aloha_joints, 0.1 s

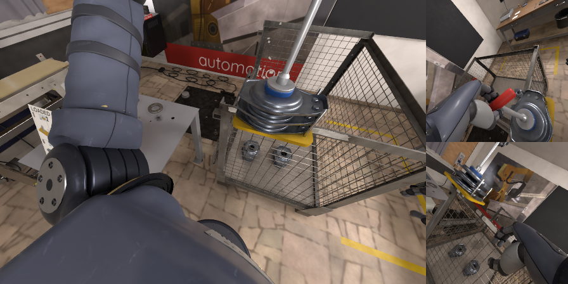R joints -2 56 19 126 91 -59 -22, 455 -272 1007, 34 33 -88, 62 62 47, 30, tips 15 24 125, 24 69 125, 6 69 125, -10 40 66, -21 39 60. L joints 127 33 -74 84 98 -97 33, 497 121 1328, 0 1 -100, -92 40 0, 9, tips 17 -39 122, 22 -64 125, 4 -62 125, -10 -43 56, -22 -42 51. Torso joints 655. Base. Head 38 54. Camera 104 45 1357, 47 36 -81, 62 -79 0
[2.211, 0.583, -1.289, 1.463, 1.718, -1.689, 0.579, 0.09, 0.017, -0.039, 0.122, 0.022, -0.064, 0.125, 0.004, -0.062, 0.125, -0.010, -0.043, 0.056, -0.022, -0.042, 0.051, -0.040, 0.985, 0.326, 2.194, 1.595, -1.033, -0.378, 0.32, 0.015, 0.024, 0.125, 0.024, 0.069, 0.125, 0.006, 0.069, 0.125, -0.010, 0.040, 0.066, -0.021, 0.039, 0.060, 0.655, 0.000, 0.000, 0.000, 0.664, 0.942]

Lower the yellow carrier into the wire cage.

[2.228, 0.580, -1.279, 1.451, 1.723, -1.698, 0.576, 0.00, 0.020, -0.070, 0.104, 0.021, -0.045, 0.118, 0.005, -0.046, 0.116, -0.010, -0.043, 0.056, -0.021, -0.041, 0.052, -0.053, 0.981, 0.342, 2.205, 1.594, -1.035, -0.378, 0.31, 0.015, 0.024, 0.125, 0.024, 0.069, 0.125, 0.006, 0.069, 0.125, -0.010, 0.040, 0.067, -0.021, 0.039, 0.060, 0.656, 0.003, 0.000, 0.007, 0.664, 0.941]
